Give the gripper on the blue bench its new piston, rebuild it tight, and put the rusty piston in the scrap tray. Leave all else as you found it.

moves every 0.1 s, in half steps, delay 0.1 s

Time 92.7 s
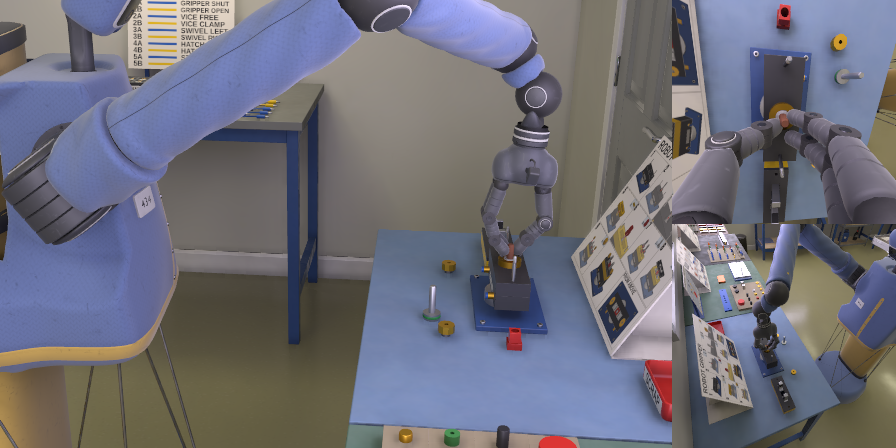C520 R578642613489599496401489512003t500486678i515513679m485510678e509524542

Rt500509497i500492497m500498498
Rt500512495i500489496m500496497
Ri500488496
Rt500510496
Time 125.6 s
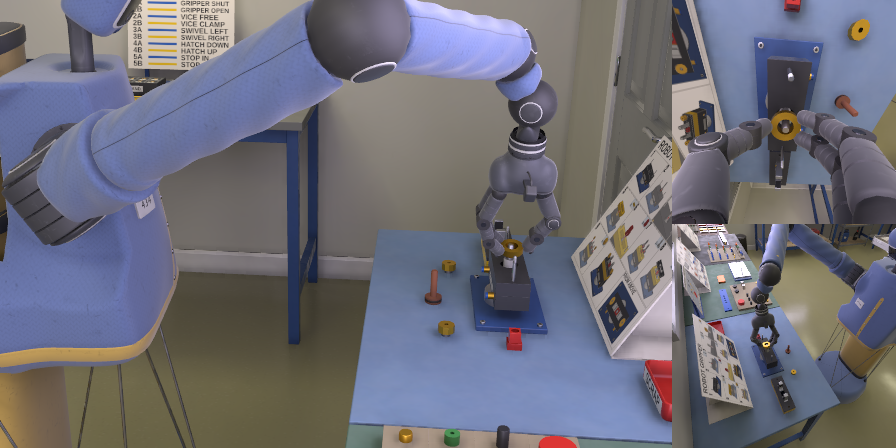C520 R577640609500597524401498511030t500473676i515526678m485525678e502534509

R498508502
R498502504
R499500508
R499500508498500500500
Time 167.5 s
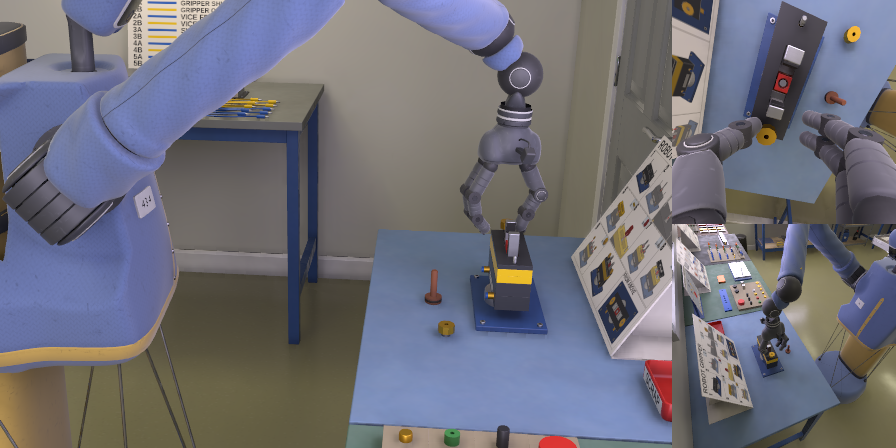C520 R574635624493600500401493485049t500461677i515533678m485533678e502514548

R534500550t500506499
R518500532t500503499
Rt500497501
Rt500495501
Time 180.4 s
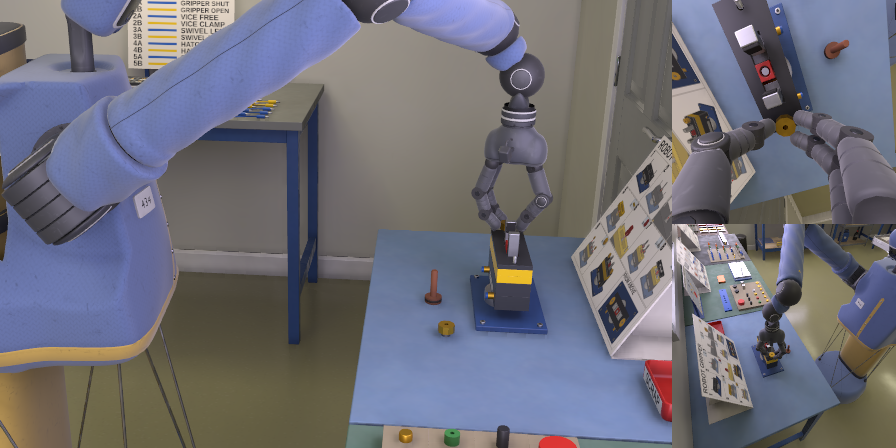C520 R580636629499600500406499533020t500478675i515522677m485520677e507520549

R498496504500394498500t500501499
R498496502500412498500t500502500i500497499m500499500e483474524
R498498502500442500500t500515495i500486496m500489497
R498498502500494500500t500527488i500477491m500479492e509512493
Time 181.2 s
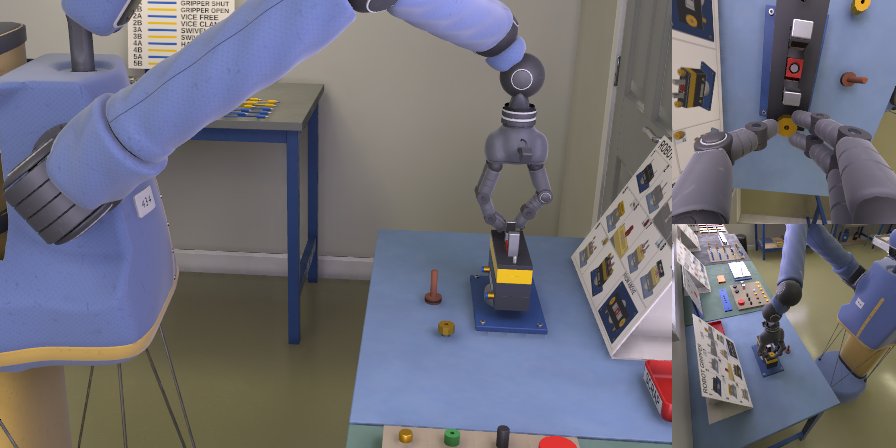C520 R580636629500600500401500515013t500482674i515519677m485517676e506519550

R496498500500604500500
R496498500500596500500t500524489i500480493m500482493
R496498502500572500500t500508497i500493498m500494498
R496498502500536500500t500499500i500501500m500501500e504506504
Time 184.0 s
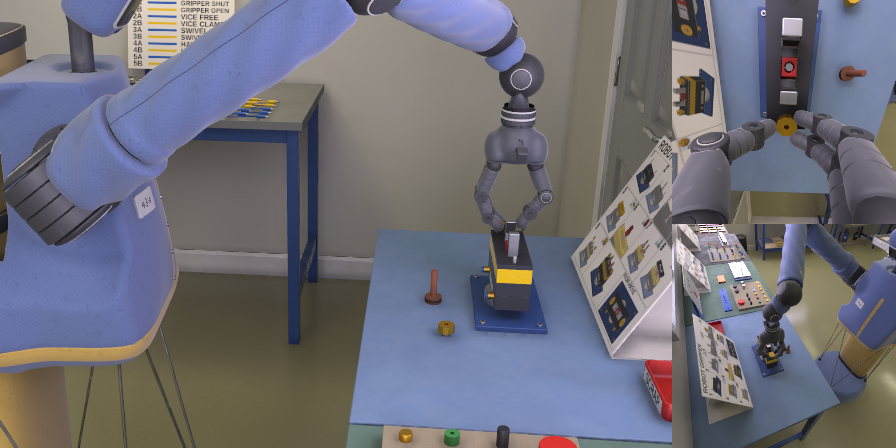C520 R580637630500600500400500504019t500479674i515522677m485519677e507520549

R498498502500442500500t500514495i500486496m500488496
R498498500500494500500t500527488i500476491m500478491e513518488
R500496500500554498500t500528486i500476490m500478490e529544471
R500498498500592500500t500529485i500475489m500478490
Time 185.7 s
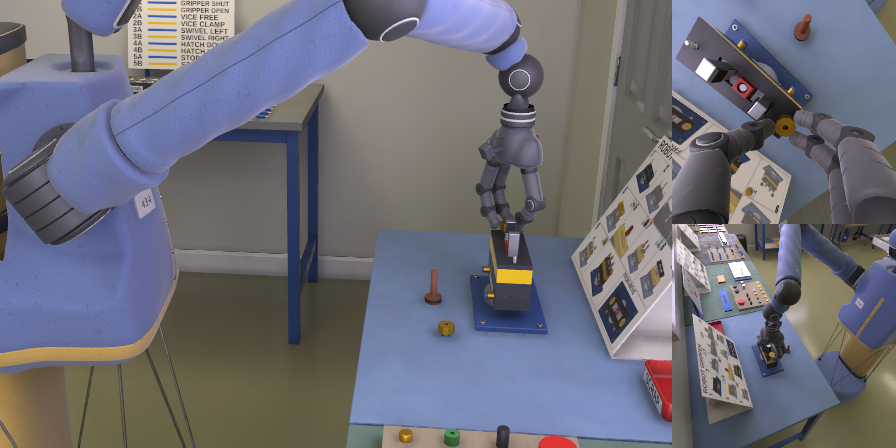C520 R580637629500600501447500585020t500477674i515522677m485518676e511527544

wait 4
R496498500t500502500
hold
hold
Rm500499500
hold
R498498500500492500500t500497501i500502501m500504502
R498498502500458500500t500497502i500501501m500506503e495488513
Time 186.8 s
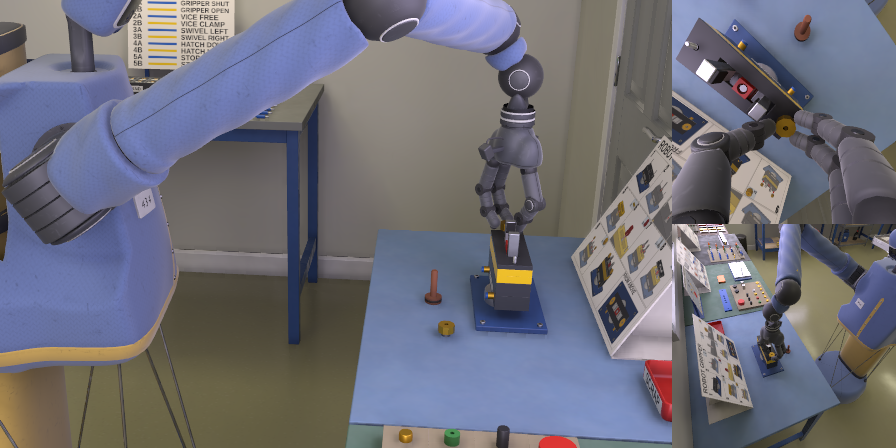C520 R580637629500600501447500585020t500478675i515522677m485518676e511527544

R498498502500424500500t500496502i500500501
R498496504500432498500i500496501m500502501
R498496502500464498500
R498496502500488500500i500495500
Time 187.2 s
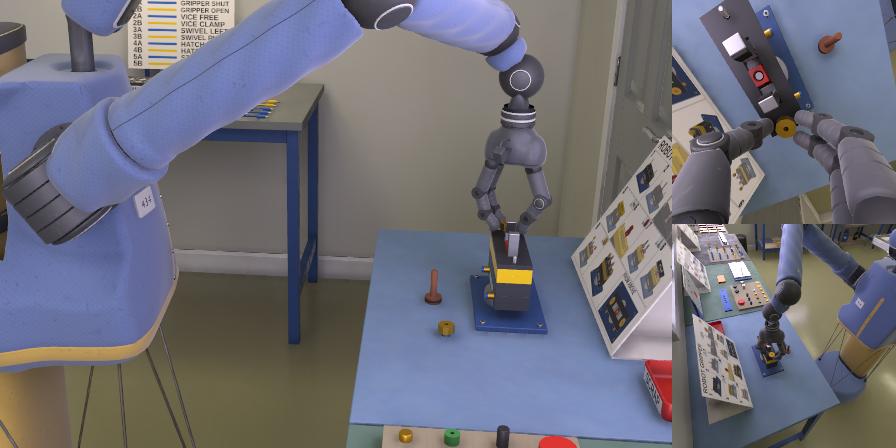C520 R580637629500600501418500557026t500474677i515523678m485524679e509524546

Rt500504499i500497499m500496499
Rt500519493i500487495m500485495
Rt500527488i500479491m500478491
Rt500527487i500477490m500478491
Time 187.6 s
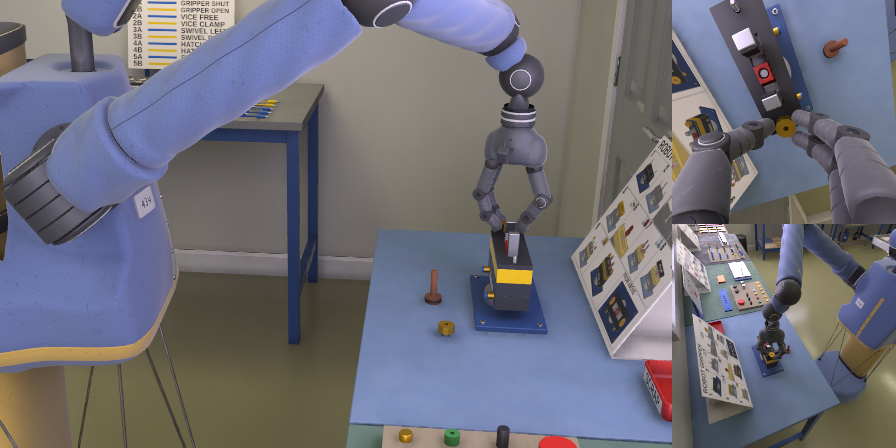C520 R580637629500600501415499553016t500480675i515518678m485519677e509523546

Rt500523489i500480491m500482492
R498496502500520500500t500521490i500481492m500484493
R496496502500544500500t500524488i500479490m500481492
R496496500500560500500t500528486i500476489m500478491e511518495
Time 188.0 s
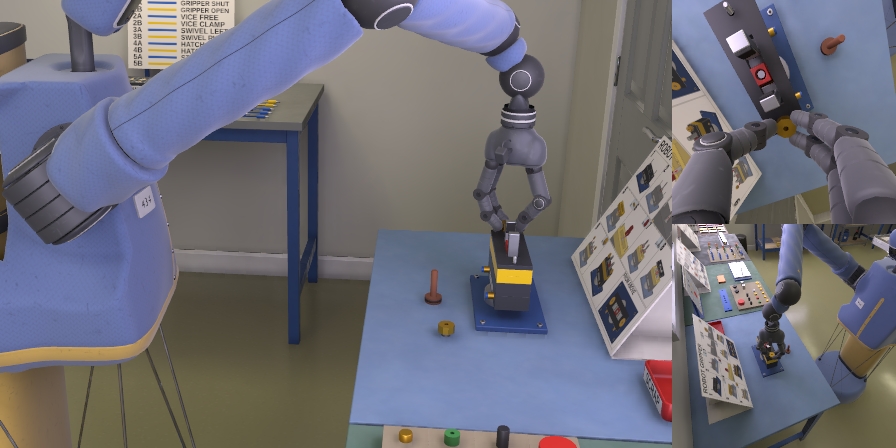C520 R580637629500600501424499565014t500480675i515517677m485517676e510525545

R496496500498560500500t500526487i500479490m500481492
R498496504498544500500t500511496i500492497m500491497
Rt500499500i500503501m500499500
Rt500498500i500505501m500500499
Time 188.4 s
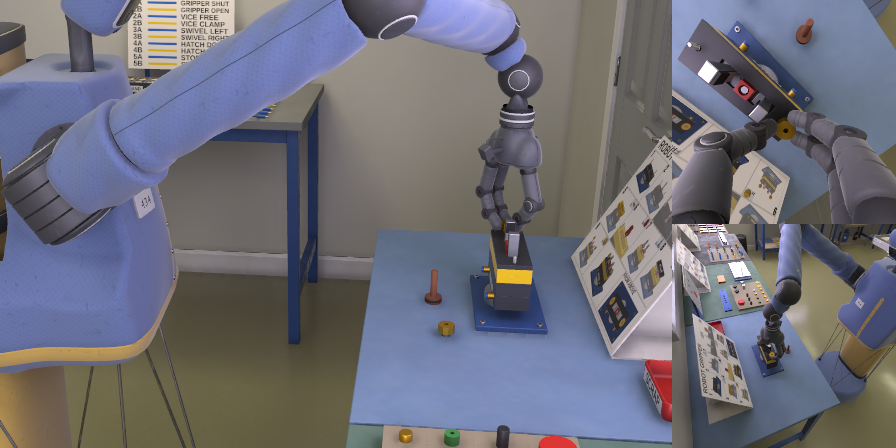C520 R579637628499600500446500584015t500480675i515515677m485520677e511527544

R502496504500502498500t500497500i500506501m500501500
hold
Rt500499500m500501500
hold
Ri500500499
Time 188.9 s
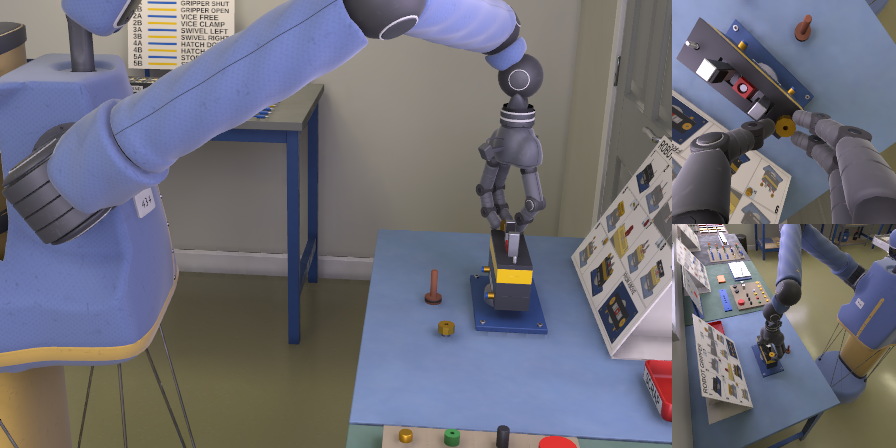C520 R580637629500600500447500585022t500477675i515521678m485521677e511527544

Rt500501500
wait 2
R498492502m500501500
R498486502i500501500
R496478502
R496472502
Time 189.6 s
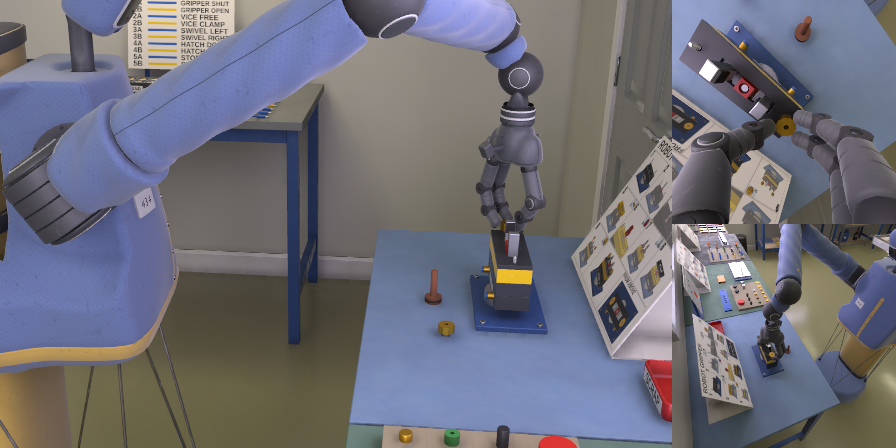C520 R580635629500600500447500585021t500478675i515521677m485521677e510526544

R498462502t500498500i500503500m500502500
R496456500500496500500t500497501i500503501m500503501e481470512
R484456486500480500500t500497501i500503501m500503501e470460499
R470462465500460500500t500497501e465460476
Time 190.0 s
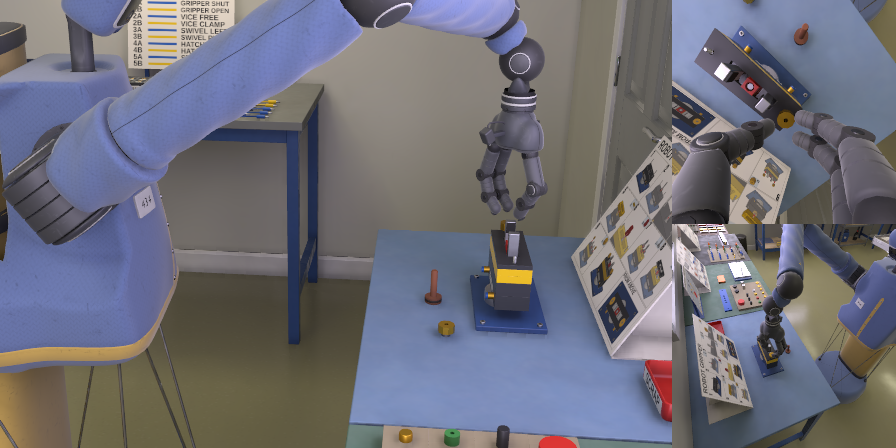C520 R579627628500600500445500583026t500476676i515524678m485523677e505519545

R457476445500440500500e462466450
R450492433500426500500m500501500e459472438
R448504430500418500500e458476434
R446514430498418500500e458480436
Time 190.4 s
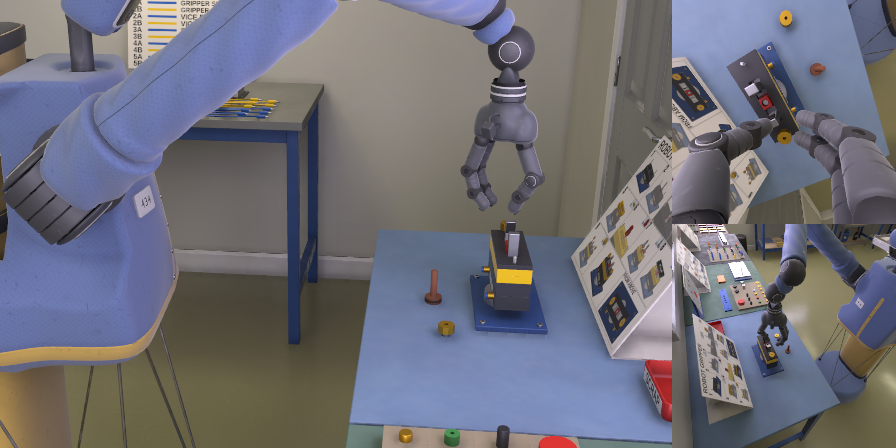C520 R572624618500600501417500555029t500473676i515525678m485525678e498513535

R444522430498416500500e460484436
R444528430500418502500e460492436
R445538428500418502500e468506431
R448548430500420500500e486534417
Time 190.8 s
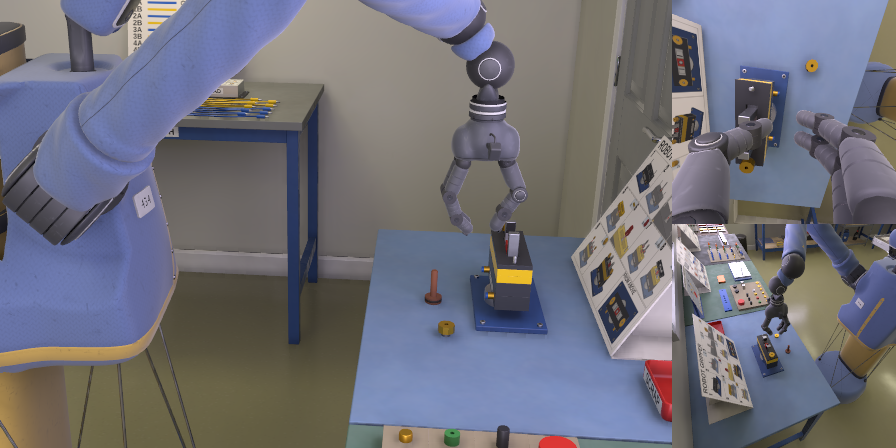C520 R559630600500600501401500490029t500473676i515525678m485525678e487510517

R453558437498428500500e501552417
R457566444498436500500e504550431
R463578456498446500500e515566436
R470582467500458500500e522568447
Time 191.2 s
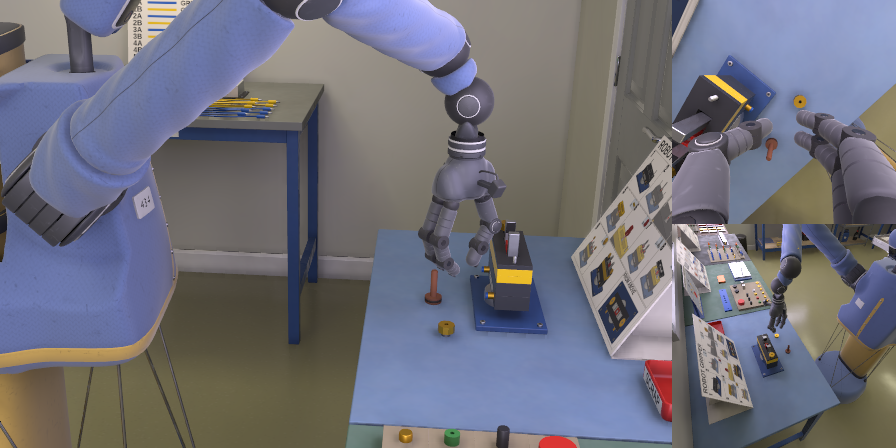C520 R550643586500600500419500442029t500473676i515525678m485525678e487520501

R484574480500476500500
R493548493500490500500
R494526501
R496508502
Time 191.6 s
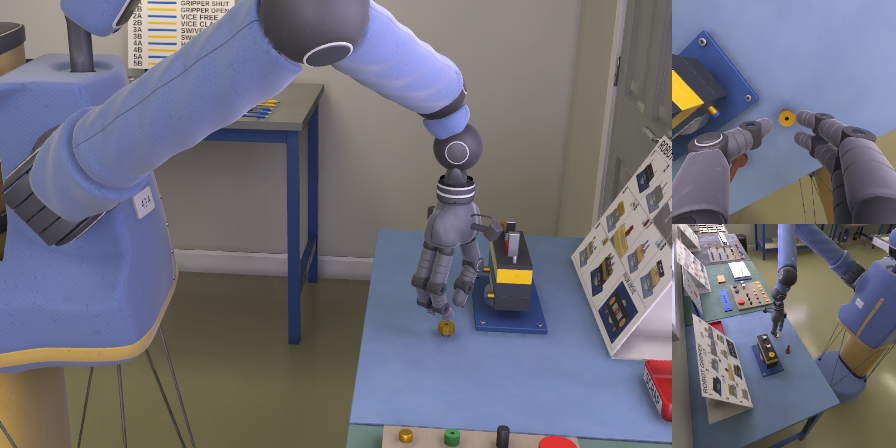C520 R547657583500600501429500430029t500473676i515525678m485525678e490528497

hold
hold
hold
R498514500
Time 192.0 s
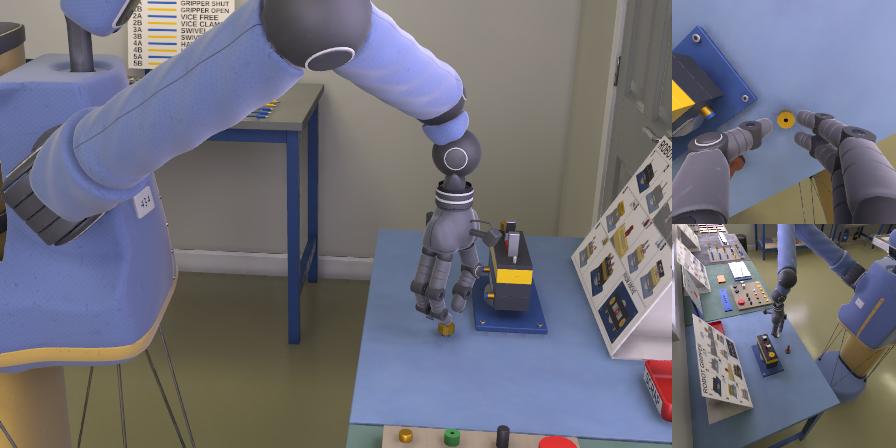C520 R546658583500600501429500430029t500473676i515525678m485525678e491528497

R498528500498500500500
R498530500
R500518502e515530490
R498510502e512536483
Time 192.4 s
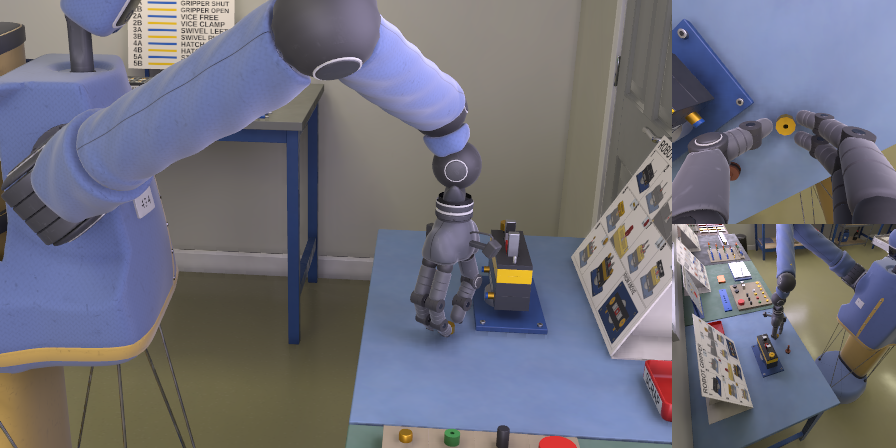C520 R546664582500600500429500430029t500473676i515525678m485525678e494533497

R498506502e510532483
Re507520489
hold
hold
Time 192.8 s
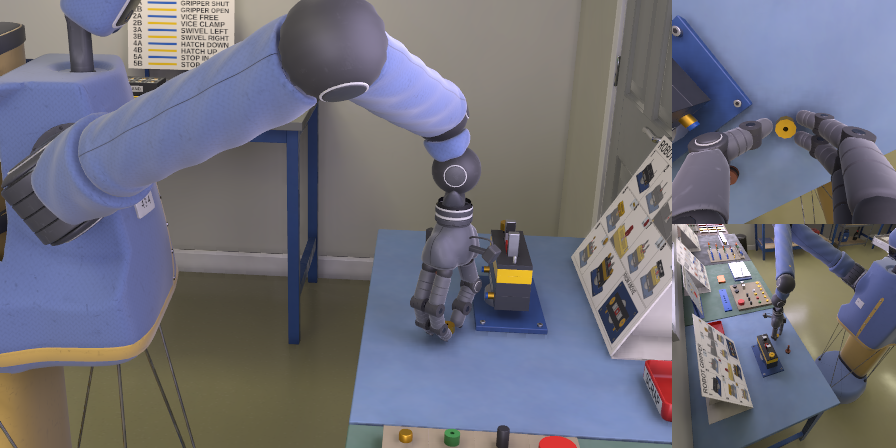C520 R546665582500600500429500430029t500473676i515525678m485525678e495536495

Rt500503500i500496500m500496500
Rt500504500i500495500
Rt500504500i500495500m500496500
Rt500504500i500495500m500496500
Rt500504500i500495500m500496500
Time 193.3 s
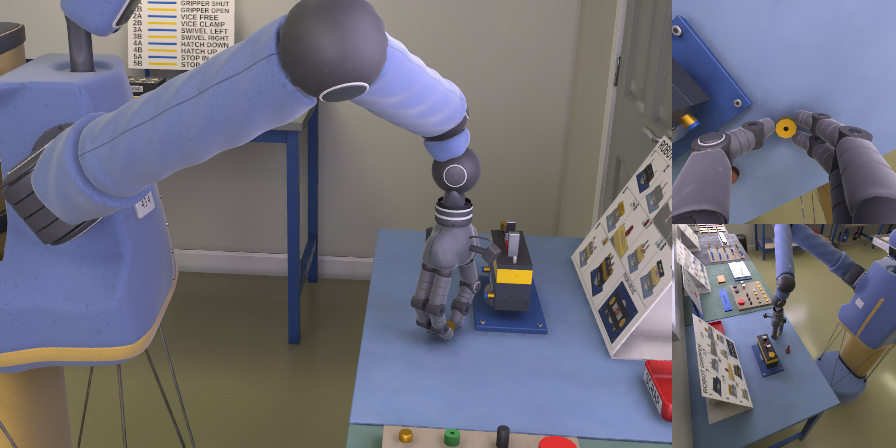C520 R546665582500600500429500430022t500477676i515521678m485522678e495536495

Rt500499500i500500499m500499500
Rt500503499i500497499m500498499
Rt500508497i500494498m500495498
Rt500512495i500491497m500492497
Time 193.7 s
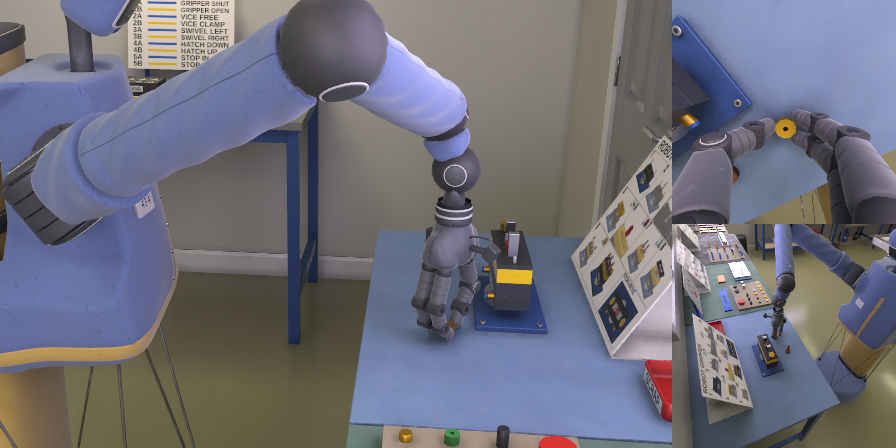C520 R546665582500600500429500430020t500477677i515520678m485520678e495536495

Rt500509497i500493498m500494498
Ri500493498m500493498
Rt500506498i500494498m500494498
hold
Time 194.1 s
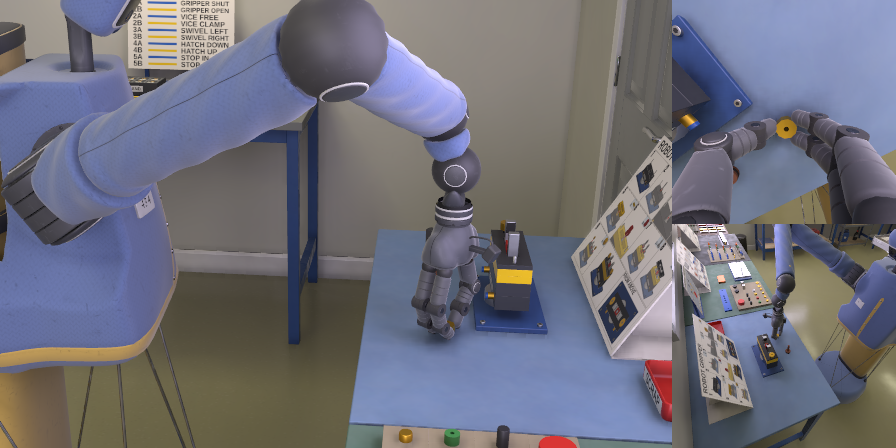C520 R546665582500600500429500430017t500479676i515519678m485520678e495536495

Rt500507498
R498494502
R498490502
R498488502
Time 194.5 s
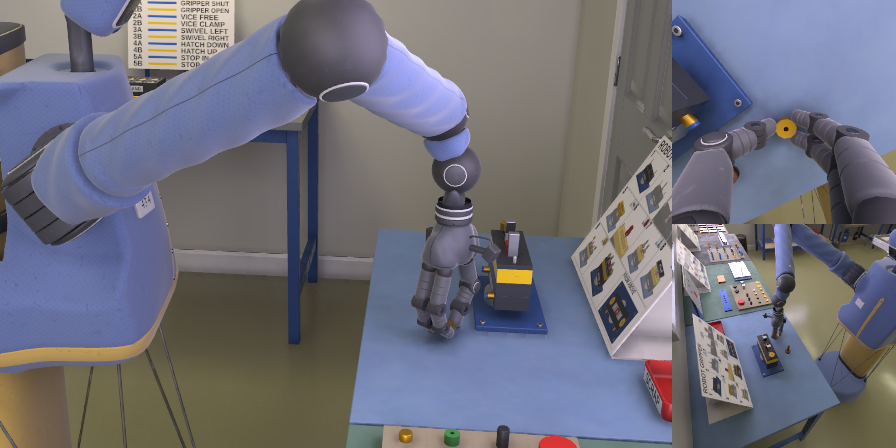C520 R546664583500600500429500430017t500479676i515519678m485520678e495536495

R498482502
R502458502
R509432505e480468504
R523412511e482458518
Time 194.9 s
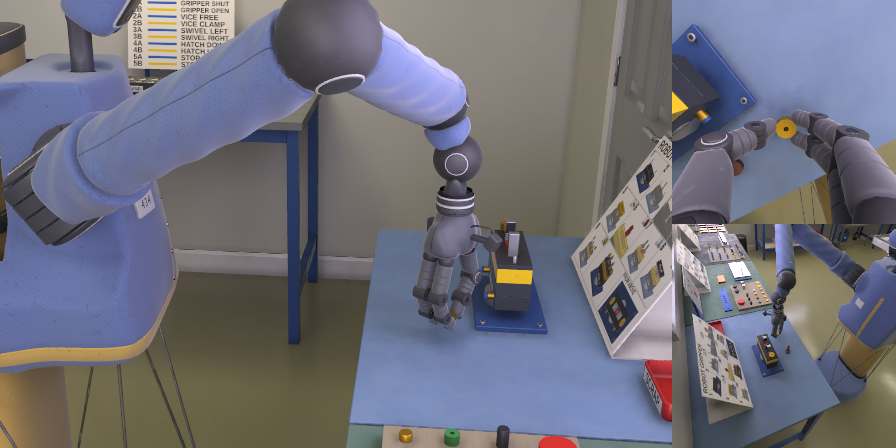C520 R547658583500600500429500430017t500479676i515519678m485520678e493534495

R540404520e490456531
R559408525t500509497i500493498m500493498e503462546
R570420528t500510496i500492497m500492497e513468557
R580432533498500500500i500491497e522474568
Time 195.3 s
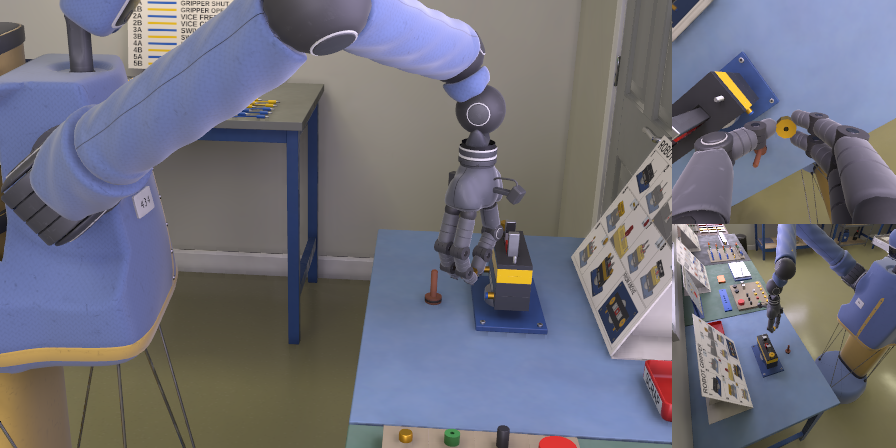C520 R557639586500600500429500430017t500479676i515519678m485519678e491525501

R582442533t500510496e529480573
R572462530
R553480522
R525494511
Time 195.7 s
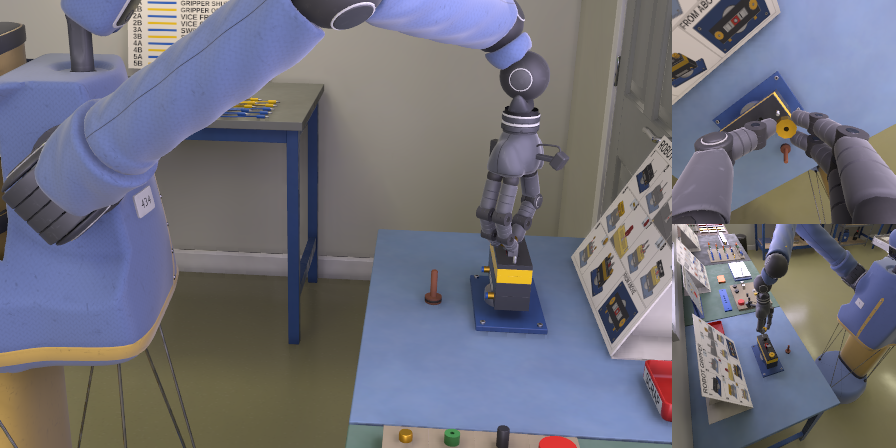C520 R575630593499600500429499430017t500480676i515518678m485519677e497520518

hold
hold
hold
hold
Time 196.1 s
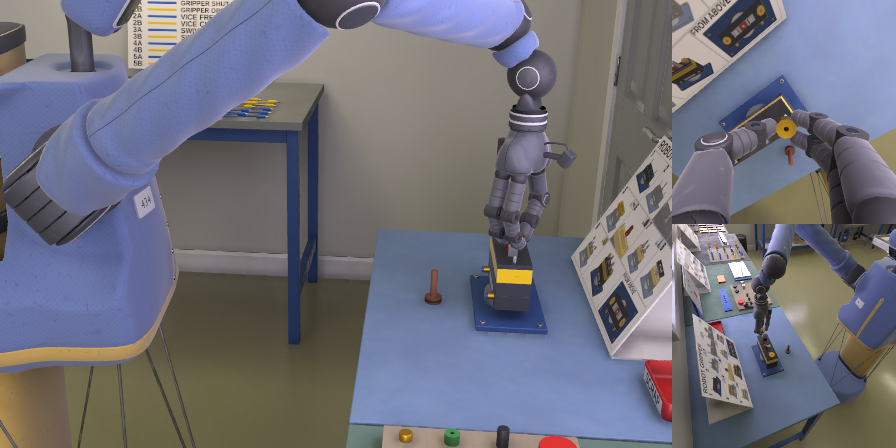C520 R575629593500600500429499430017t500480676i515518678m485519677e497520519

R500498502
R500500502
R498508502496500500500
R496516502494500501500
R498516504
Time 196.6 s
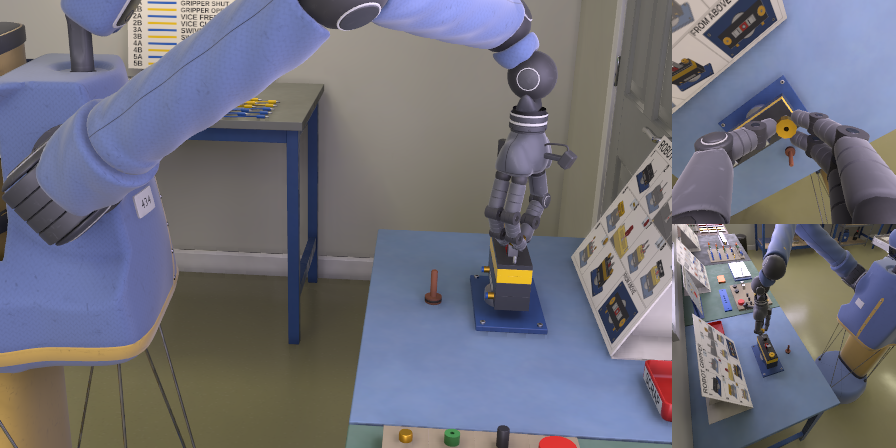C520 R576631593499600498429498430017t500480676i515518678m485519677e498521520

R498512502
R496508502
R496508502
R498508502
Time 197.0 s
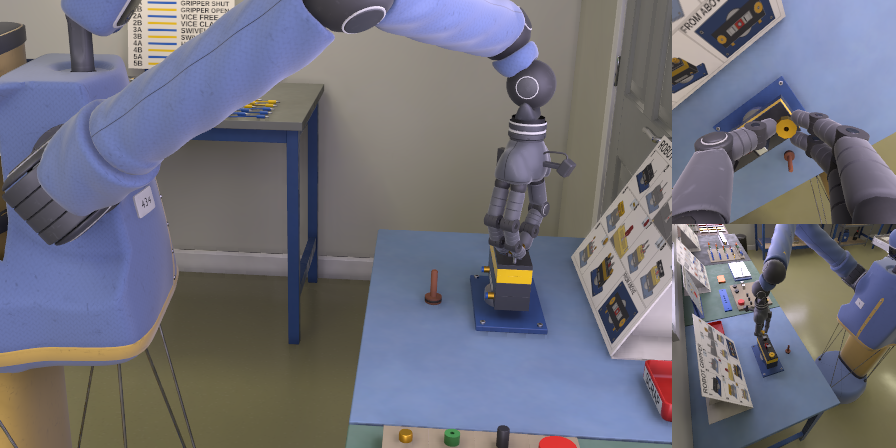C520 R576634593499600497429497430017t500480676i515518678m485519677e499522520

R498510502t500508497i500493497m500493498
Rt500506498i500494498m500494498
Rt500507498
Rt500508497i500493498m500493498
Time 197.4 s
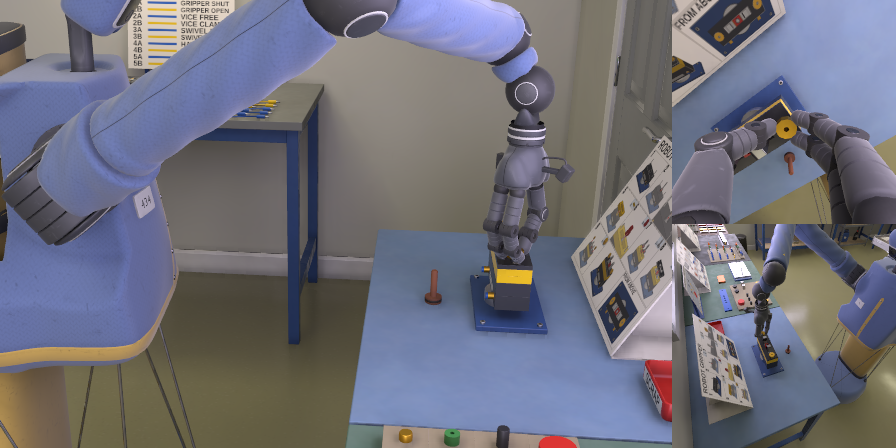C520 R576636593499600497429497430017t500480676i515518678m485519677e500523520

Rt500507497i500494498m500494498
R498500502500508500500t500510496i500492497m500492497
R500500500500542498500t500515494i500487496m500487496
R500500500498580496500t500519492i500484494m500484494e511522493
R500498500500598496500t500519492
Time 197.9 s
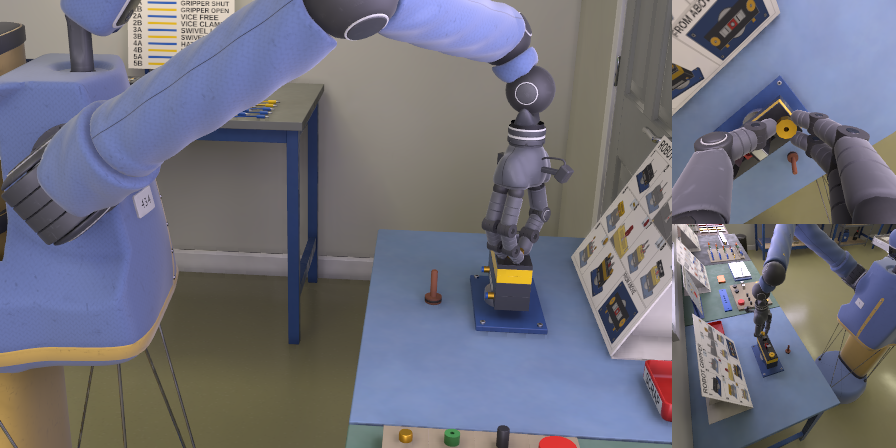C520 R576636593499600497416498446016t500480675i515518678m485519677e501525519

R500498500500604498500i500485495
R498500498500602498500t500517493i500486495m500486495e515528488
R498500500498602496500i500487495
R498498500500588496500t500510496i500492497m500492497e509518489
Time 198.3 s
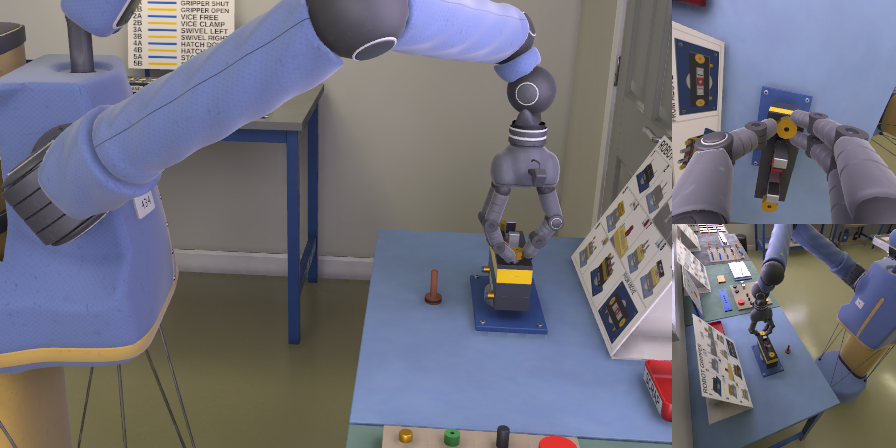C520 R576636593499600497401499517015t500480675i515518678m485519677e503530516

R498496500506562497500t500502500i500498500m500499500e496504484
Rt500499500i500501500m500501500e483482492
R496496502504488500500t500498500i500502500m500502500e477460513
R496496504502468502500t500497500i500503500m500503500
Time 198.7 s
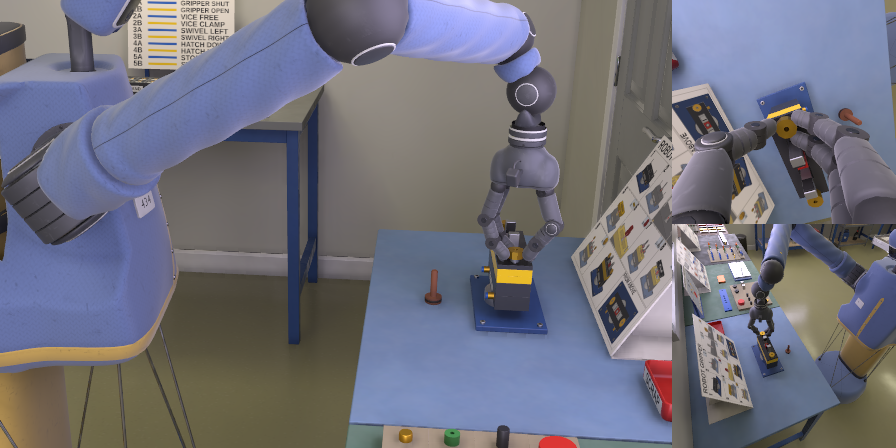C520 R576636592499600499414500551018t500479676i515519678m485521678e502529514

R496490500505476507500t500494500i500508500m500506500
R493492509505492511500t500487500i500513500m500511500
R484494538t500488500e513502523
R476496553t500494500i500506500e511498525
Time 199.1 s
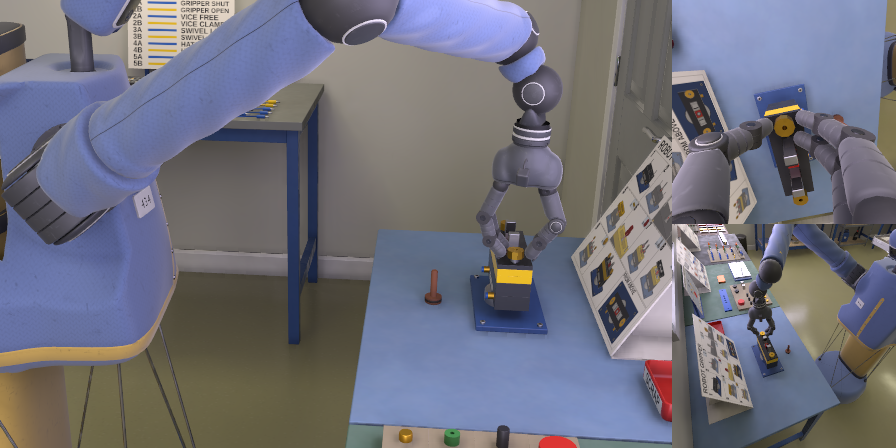C520 R575635594494600503407493537038t500469676i515529678m485529678e500524519

R475496527500500500500e502500504
R481496492
R487498473
R486500467t500505500
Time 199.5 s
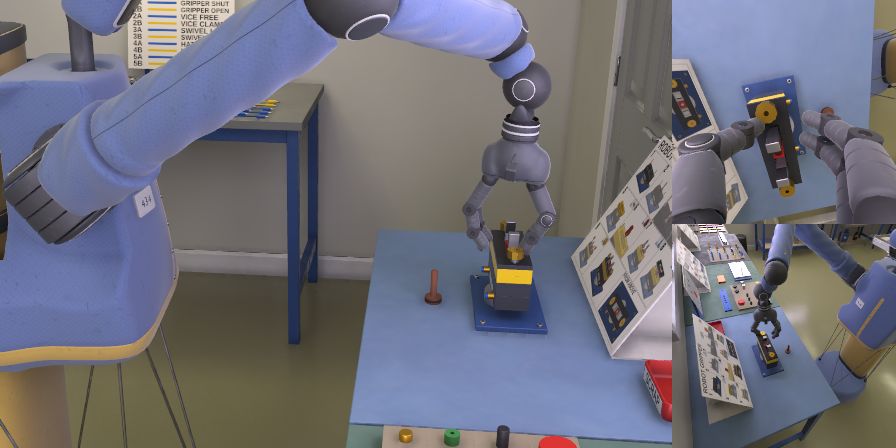C520 R571634599494600503407493536049t500461677i515533678m485533678e500523519

R482500470t500508499
R475500479t500511499
R469498490t500513498
R465498496t500515498
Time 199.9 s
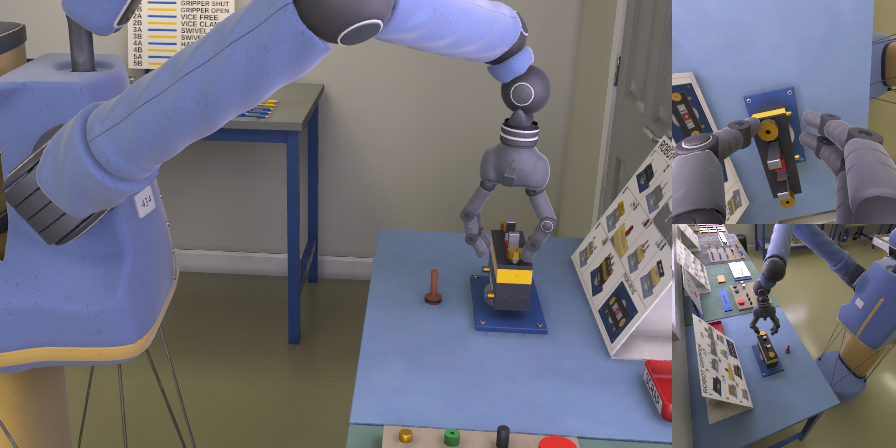C520 R568635592494600503407494537052t500458678i515533678m485533678e496524512

R468498498t500516498
R485496494t500515497
R524496483t500509498e504504504
R555500488t500497500e517506526
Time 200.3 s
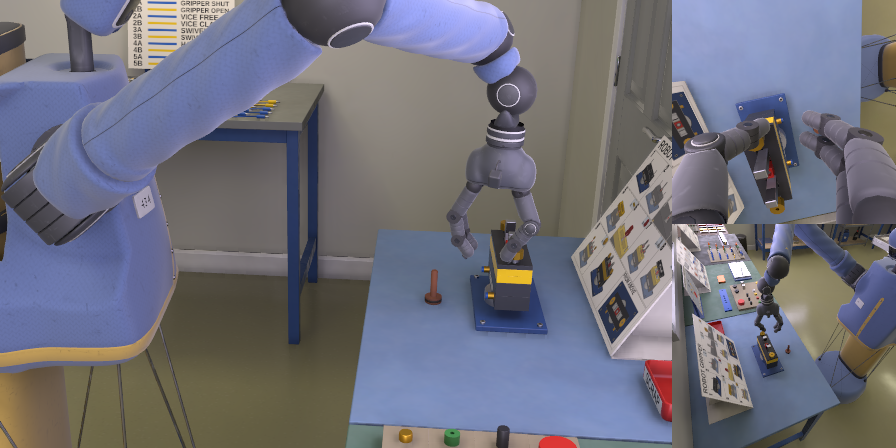C520 R564634590494600503407493537037t500473675i515533678m485533678e495524510

R561500521t500493501
R542498552t500492502
R505496564t500495501
R477496547
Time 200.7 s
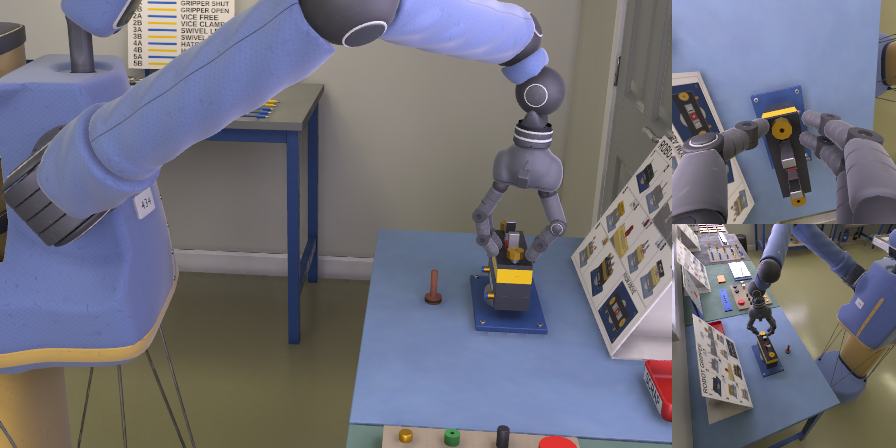C520 R575635596493600503407492537043t500467677i515533678m485533678e501525520

R471496513
R479496488
R487498475
R486500469t500505499
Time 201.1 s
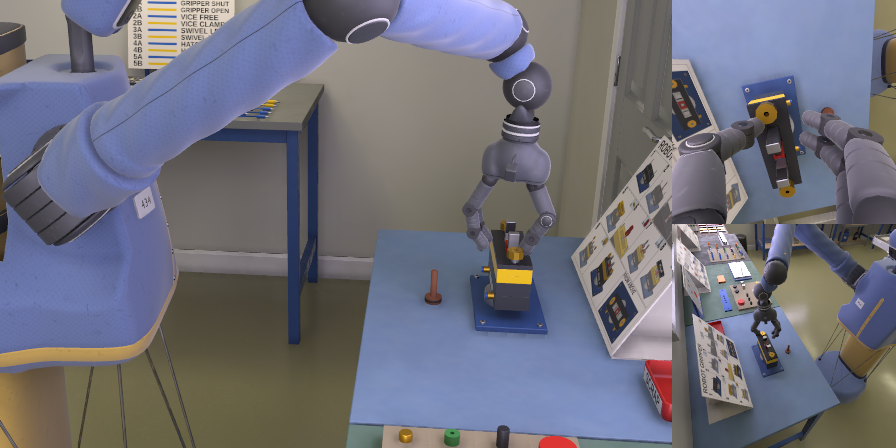C520 R571635598494600503407493536050t500460677i515533678m485533678e500524517

R480500470t500508499e489500477
R475498477t500511499
R469496490t500513498
R466498498t500514498
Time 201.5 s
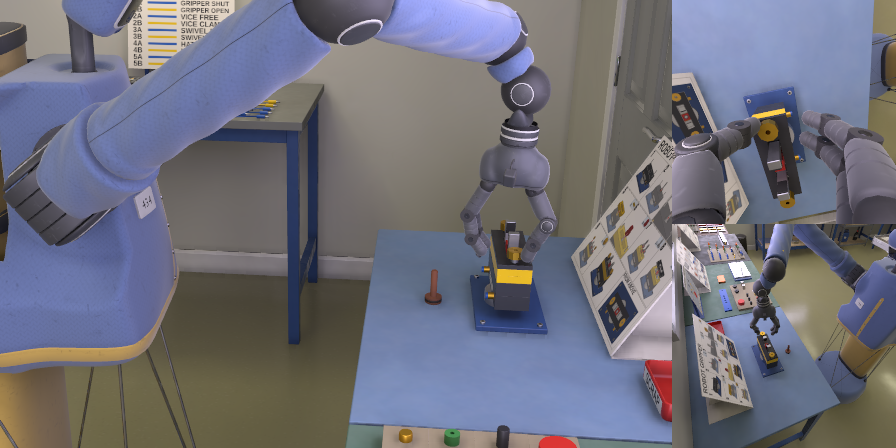C520 R569635592494600503407493537052t500458678i515533678m485533678e497524513

R468498500t500515497
R485498494t500514497
R524498481t500508498
R555498488t500497501
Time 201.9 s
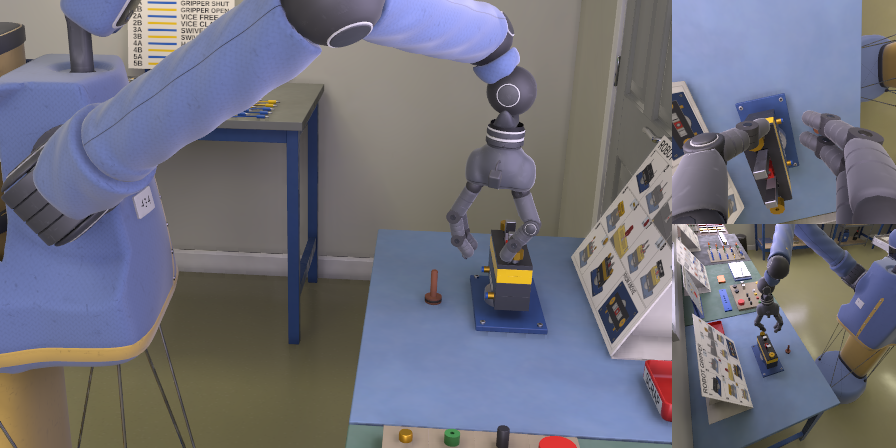C520 R564635590494600503407493537037t500473675i515533678m485533678e495524509

R561498523t500493502e534506552
R542498554t500493502e533502563
R505496564
R477496549t500498500
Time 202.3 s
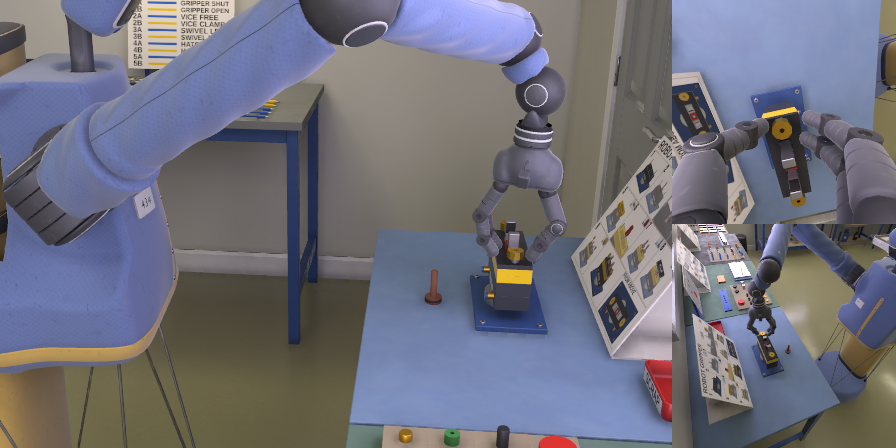C520 R575635596493600503407492537043t500467677i515533678m485533678e501524520

R471496513
R479498488
R487498475
R486500469t500505499
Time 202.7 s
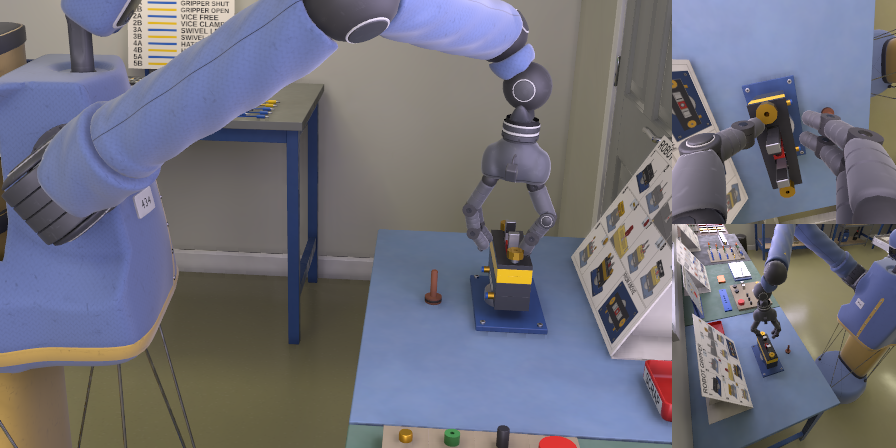C520 R571635598494600503407493536050t500460677i515533678m485533678e500524517

R480500470t500508499
R475498479t500511499
R469498490t500513498
R466498498t500514498
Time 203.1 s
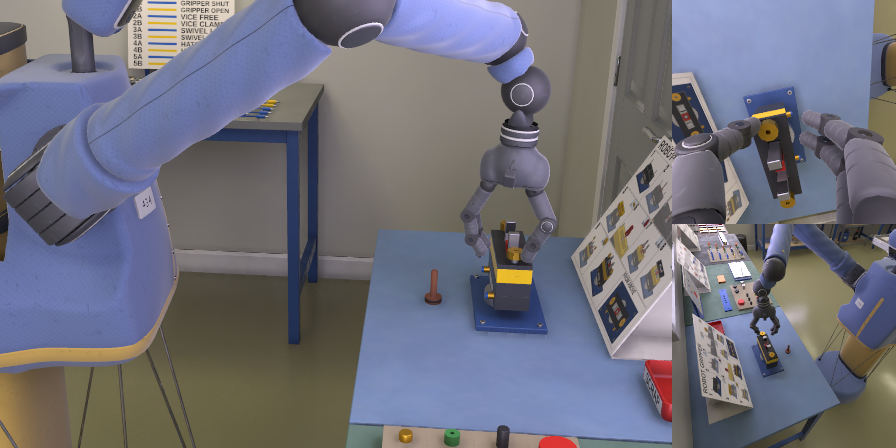C520 R569635592494600503407493537052t500458678i515533678m485533678e497524513

R468496498t500515497e490498485
R485496494t500514497
R524498483t500508498
R555500488t500497501
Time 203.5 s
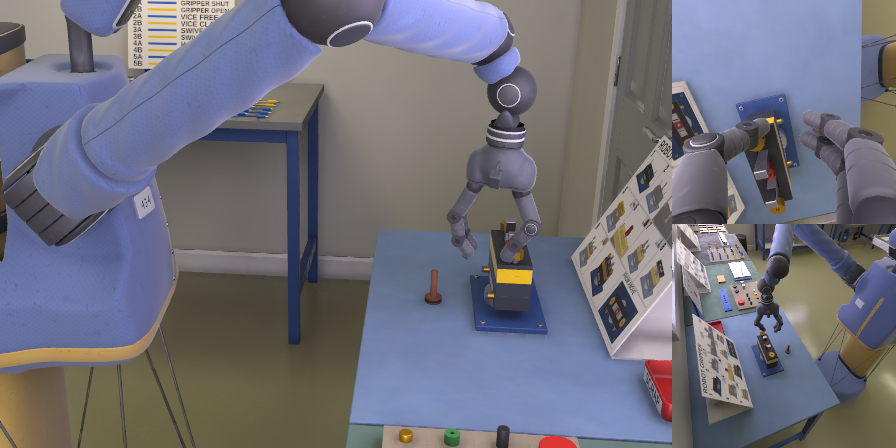C520 R564635590494600503407493537038t500472675i515533678m485533678e495524510

R561500521t500493502
R542498552
R505496564t500496501e521498546
R478496551t500498500
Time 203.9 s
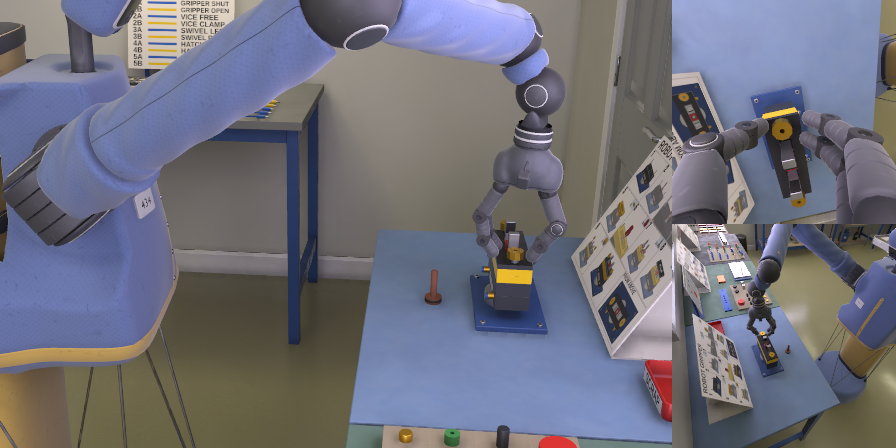C520 R575635595493600503407492537043t500467677i515533678m485533678e501525520

R470496516
R478498486
R487498473
R487500471t500505499
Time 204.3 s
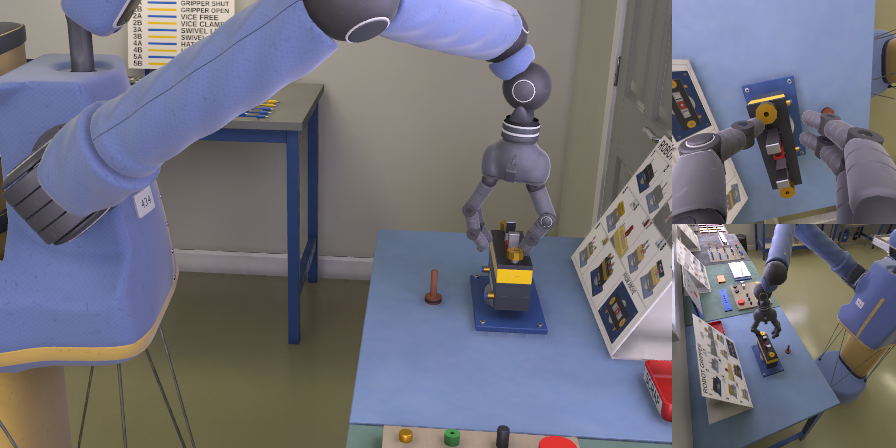C520 R571635599494600503407493536049t500461677i515533678m485533678e500524518

R481498472t500508499
R475498479t500511499
R469496490t500513498
R466496498t500514498
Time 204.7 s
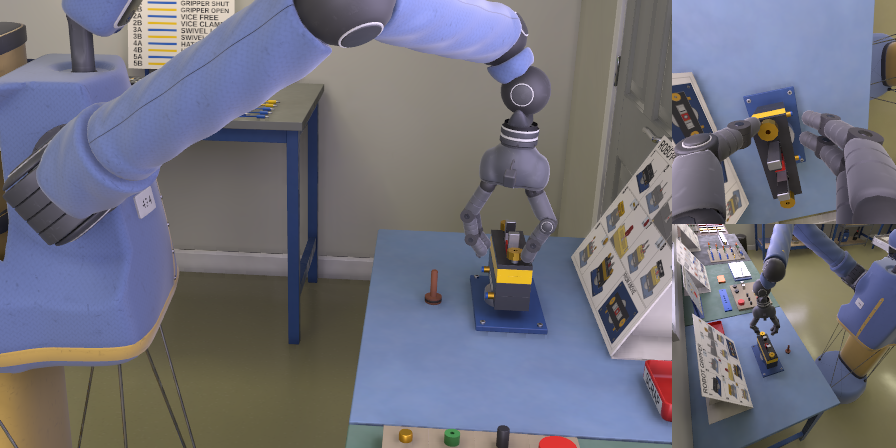C520 R568635592494600503407493537052t500458678i515533678m485533678e497524511

R468498498t500516497
R485498494t500516497
R524498483
R553498484t500497501e517504522
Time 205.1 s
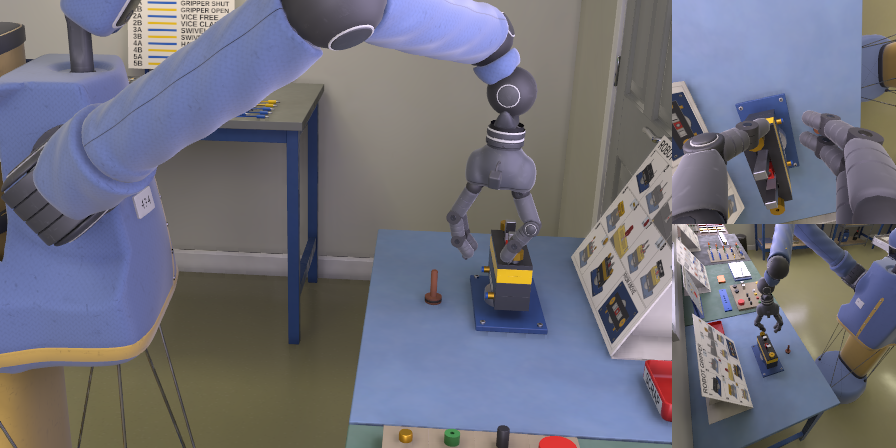C520 R564635591494600503407493537038t500472675i515533678m485533678e495524509

R559500509t500492502e527504543
R544496529
R521496522
Rt500498500
